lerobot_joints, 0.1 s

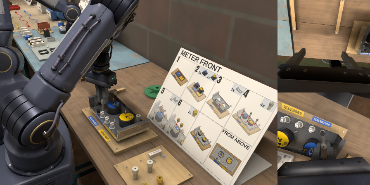R joints -17 47 30 109 -47 54 -128, 349 37 78, 0 0 -100, -44 90 0, 16. L joints -16 6 -14 124 -24 53 17, 335 238 151, 1 0 -100, 1 -100 0, 110. Torso joints 471. Base. Camera 15 -777 595, 45 74 -49, 85 -52 0
{"right_j1.pos": -17.4, "right_j2.pos": 47.0, "right_j3.pos": 29.9, "right_j4.pos": 109.1, "right_j5.pos": -47.1, "right_j6.pos": 54.2, "right_j7.pos": -127.9, "right_grip.pos": 14, "left_j1.pos": -16.1, "left_j2.pos": 5.7, "left_j3.pos": -14.3, "left_j4.pos": 124.2, "left_j5.pos": -23.7, "left_j6.pos": 53.0, "left_j7.pos": 17.2, "left_grip.pos": 100, "t1.pos": 471.3, "forward.pos": 0.0, "left.pos": 0.0, "turn_left.pos": 0.0}

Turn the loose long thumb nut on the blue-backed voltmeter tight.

{"right_j1.pos": -21.9, "right_j2.pos": 45.4, "right_j3.pos": 23.8, "right_j4.pos": 109.0, "right_j5.pos": -42.3, "right_j6.pos": 51.6, "right_j7.pos": -102.7, "right_grip.pos": 0, "left_j1.pos": -16.1, "left_j2.pos": 5.7, "left_j3.pos": -14.3, "left_j4.pos": 124.2, "left_j5.pos": -23.7, "left_j6.pos": 53.0, "left_j7.pos": 17.2, "left_grip.pos": 100, "t1.pos": 471.2, "forward.pos": 0.0, "left.pos": -0.1, "turn_left.pos": 0.0}
